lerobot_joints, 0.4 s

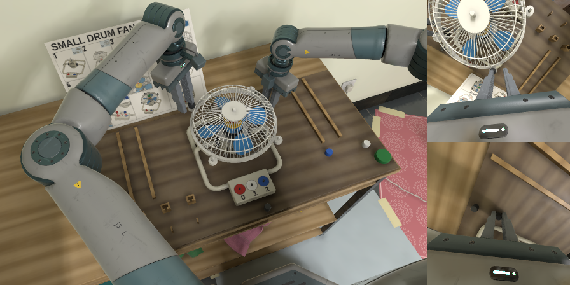R joints 91 23 -103 79 -82 75 124, 688 -102 26, -3 8 -100, -94 -34 0, 18. L joints 97 29 -90 79 100 -94 -89, 685 164 168, -6 -6 -100, -64 77 0, 27. Torso joints 636. Base. Camera 150 250 849, 49 -15 -86, -33 -94 -2
{"right_j1.pos": 91.2, "right_j2.pos": 22.9, "right_j3.pos": -102.6, "right_j4.pos": 78.8, "right_j5.pos": -82.4, "right_j6.pos": 75.2, "right_j7.pos": 124.3, "right_grip.pos": 14, "left_j1.pos": 96.9, "left_j2.pos": 28.9, "left_j3.pos": -89.6, "left_j4.pos": 79.4, "left_j5.pos": 99.8, "left_j6.pos": -94.3, "left_j7.pos": -88.9, "left_grip.pos": 21, "t1.pos": 636.1, "forward.pos": 0.0, "left.pos": 0.0, "turn_left.pos": 0.0}

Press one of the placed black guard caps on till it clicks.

{"right_j1.pos": 91.2, "right_j2.pos": 22.8, "right_j3.pos": -102.6, "right_j4.pos": 78.5, "right_j5.pos": -82.3, "right_j6.pos": 75.3, "right_j7.pos": 124.1, "right_grip.pos": 0, "left_j1.pos": 95.7, "left_j2.pos": 29.2, "left_j3.pos": -89.9, "left_j4.pos": 79.9, "left_j5.pos": 99.1, "left_j6.pos": -93.5, "left_j7.pos": -89.0, "left_grip.pos": 21, "t1.pos": 635.7, "forward.pos": 0.0, "left.pos": -0.1, "turn_left.pos": 0.0}
